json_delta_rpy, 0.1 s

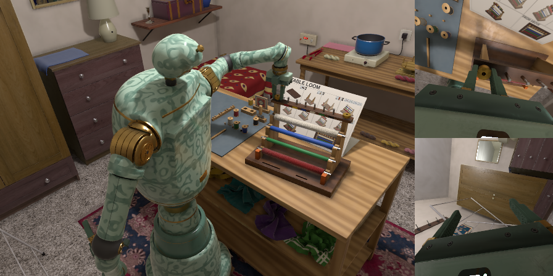R -229 -271 787, -80 45 40, -14 51 -85, 110. L 290 526 1071, 0 0 -100, 98 -21 0, 27. Base. Camera 627 -808 1767, -40 73 -56, 90 44 -7

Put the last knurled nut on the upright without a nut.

{"left": {"grip": 0.01}}
